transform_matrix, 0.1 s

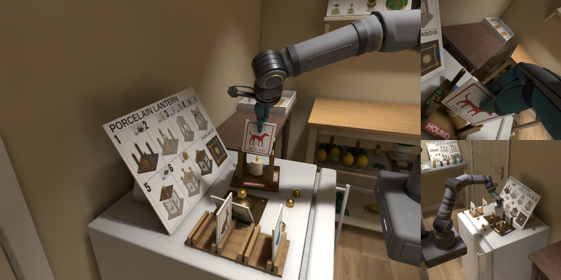R 507 44 194, 11 -6 -99, 8 -99 7, 1, tips 11 32 105, 18 45 106, 4 46 106. Base. Camera 344 728 459, 39 -83 -40, -91 -41 -3
matrix: 0.991 0.080 0.106 0.507 0.087 -0.994 -0.063 0.044 0.101 0.072 -0.992 0.194; gripper: 0.001; thumb: 0.011 0.032 0.105; index: 0.018 0.045 0.106; middle: 0.004 0.046 0.106
base: 0.000 0.000 0.000

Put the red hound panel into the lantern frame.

matrix: 0.994 0.083 0.067 0.511 0.088 -0.994 -0.072 0.045 0.060 0.078 -0.995 0.186; thumb: 0.011 0.038 0.103; index: 0.019 0.043 0.104; middle: 0.003 0.044 0.105
